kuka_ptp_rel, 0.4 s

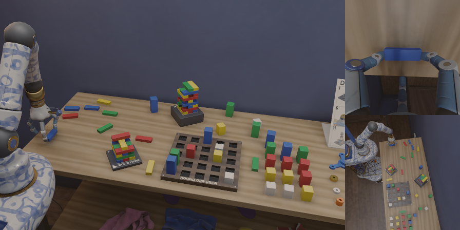R joints 4 34 26 120 -28 31 -111, 434 115 24, 0 0 -100, -89 46 0, 79, tips 0 -50 146, 42 27 147, -37 22 146. Torso joints 524. Base. Camera -642 -711 915, 82 18 -54, 22 -98 0

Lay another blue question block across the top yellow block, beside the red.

PTP_REL {A1 10.20, A2 -7.58, A3 -0.52, A4 3.79, A5 7.86, A6 2.01, A7 -5.71}
GRIP(77.6)
SET_thumb({thumb_x 0.0, thumb_y -2.4, thumb_z 0.5})
SET_index({index_x 1.8, index_y 0.8, index_z 0.3})
SET_middle({middle_x -1.9, middle_y 0.9, middle_z 0.5})
